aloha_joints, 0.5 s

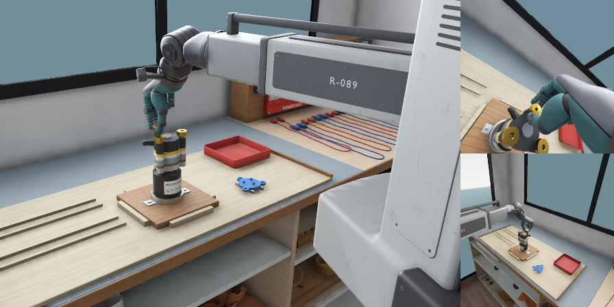R joints -31 89 107 -13 -55 21, 655 342 202, -1 -1 -100, 97 24 -1, 17, tips 17 32 122, 23 63 123, 6 64 123, -8 29 66, -17 31 57. Torso joints 710. Base. Camera -399 533 572, 87 -31 -38, -32 -95 3
[-0.540, 1.560, 0.107, -0.226, -0.960, 0.370, 0.18, 0.017, 0.032, 0.122, 0.023, 0.063, 0.123, 0.006, 0.064, 0.123, -0.008, 0.029, 0.066, -0.017, 0.031, 0.057, 0.710, 0.000, 0.000, 0.000]

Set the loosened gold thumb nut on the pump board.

[-0.364, 1.558, 0.157, 0.551, -1.218, -1.069, 0.02, 0.014, 0.046, 0.117, 0.022, 0.057, 0.122, 0.006, 0.056, 0.120, -0.008, 0.029, 0.063, -0.016, 0.031, 0.057, 0.710, 0.000, 0.000, 0.000]
